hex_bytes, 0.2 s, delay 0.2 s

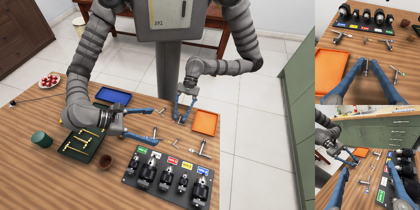R -41 525 302, 86 50 12, 14 0 -99, 124. L 82 648 415, -29 64 -71, -92 0 38, 22. Camera 667, -3 80 61, 100 4 0

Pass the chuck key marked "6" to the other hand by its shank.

8008008008008008000008008018008067F9808E79
